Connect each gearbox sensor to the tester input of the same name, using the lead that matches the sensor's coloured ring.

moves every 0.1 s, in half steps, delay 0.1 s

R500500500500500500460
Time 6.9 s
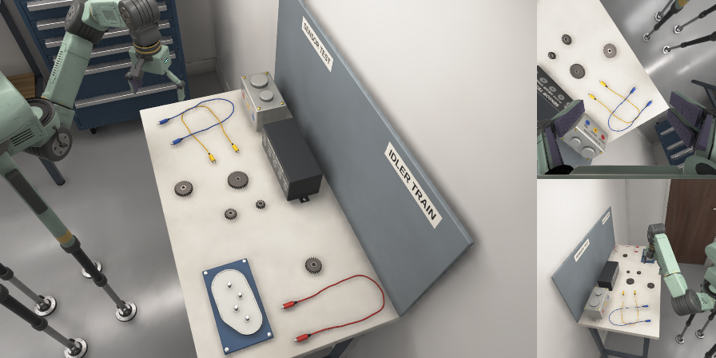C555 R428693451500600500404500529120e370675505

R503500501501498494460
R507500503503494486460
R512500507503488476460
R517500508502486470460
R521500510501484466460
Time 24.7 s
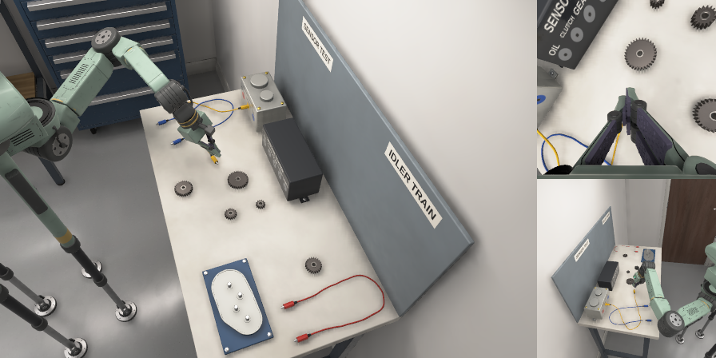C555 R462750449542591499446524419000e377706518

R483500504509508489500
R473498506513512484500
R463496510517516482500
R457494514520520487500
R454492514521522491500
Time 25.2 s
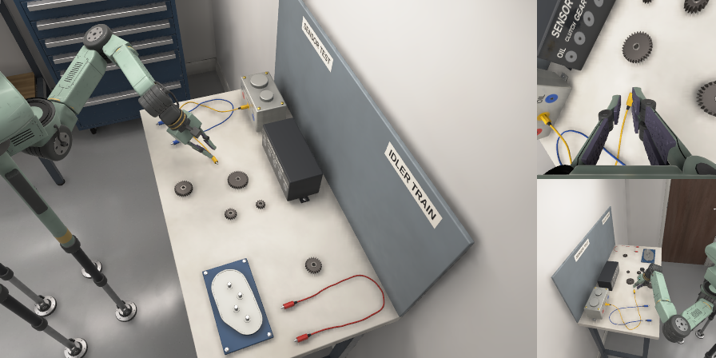C555 R454749451554584504441541430026e368704521

R460494512518520498500
R469498511514518500500
R481502508510514501500
R486504504507510503500
hold
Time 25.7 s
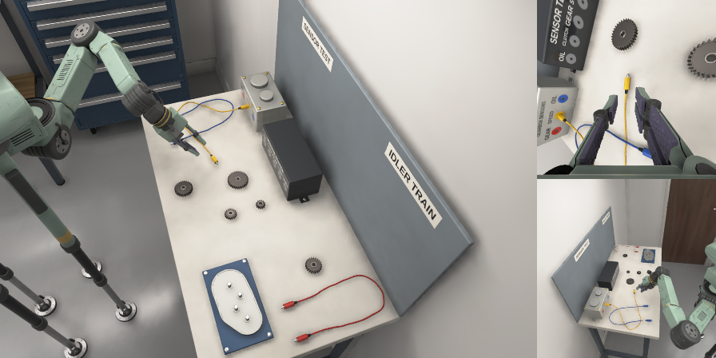C555 R447749454555583506433549445028e360703523

hold
R500500500500500500500
hold
R502500499
R510504501497500507500
R521510503494500516500
R529518504491502526500
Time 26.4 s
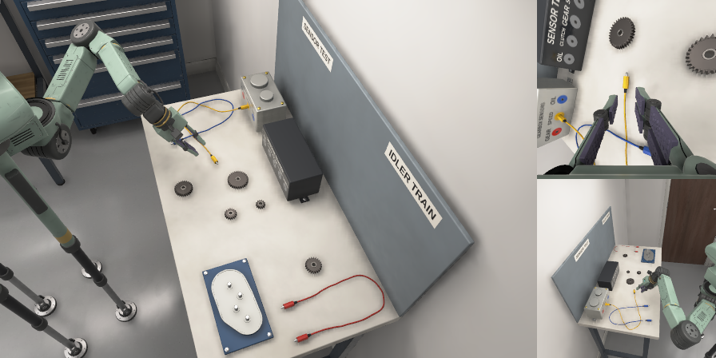C555 R448749454552585505430546445028e362704522

R533520502490502528500
R531522503489502531500
R528524503489502531500
R522524504489502531500
R518524502489502531500
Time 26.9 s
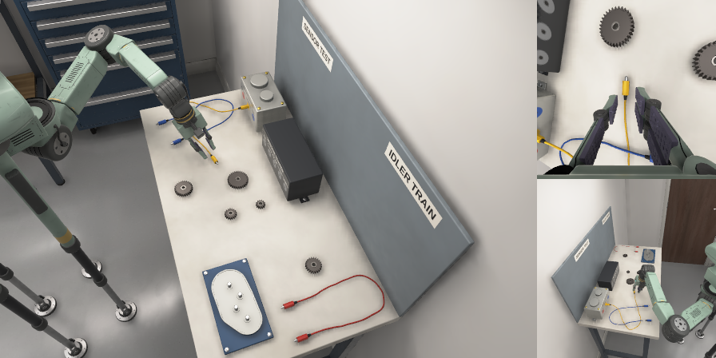C555 R456755455528596496420521443028e375707519

R514526503490502528500
R508528502492502524500
R504526502496500515500
R500520500
R500512500
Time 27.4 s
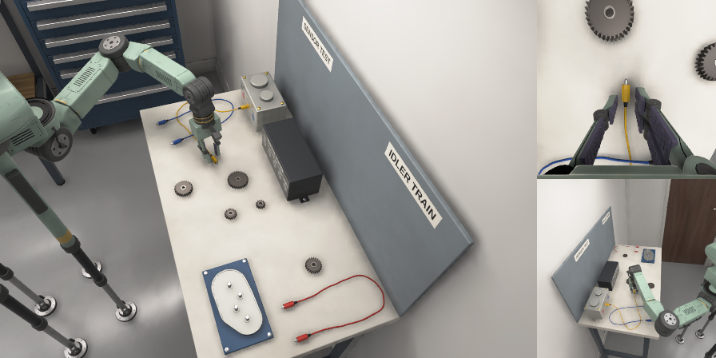C555 R458762455507599489418500443028e382711517

hold
hold
R500502500499500498472
hold
hold
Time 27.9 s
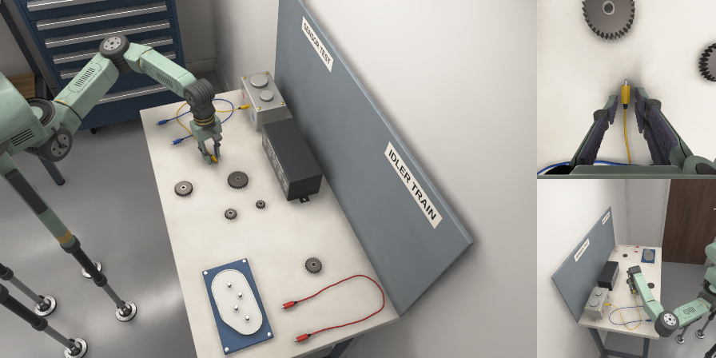C555 R458763455508599488418500443024e382711517

hold
hold
R500500500
hold
hold
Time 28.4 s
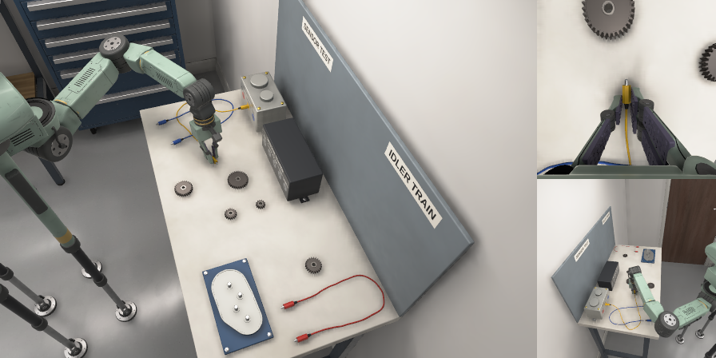C555 R458763455508599488418500443013e382711517

hold
hold
R502482499501498497500
R504466495503492493500
R504464492503484486500
R505470489504476481500
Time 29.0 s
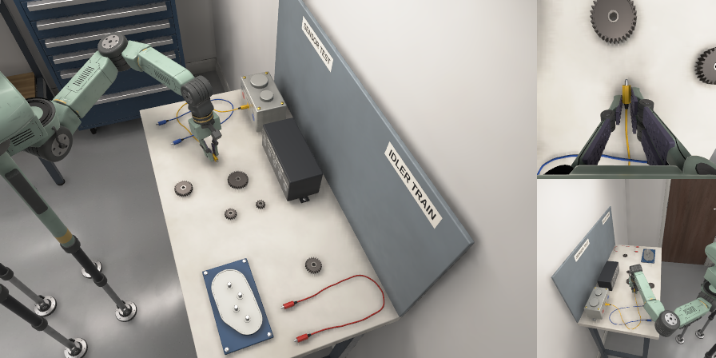C555 R459758454514599490421505439013e381708517

R507476488503474476500
R511476483502474474500
R514480481498472475500
R517480479496472476500
R521482477493472476500
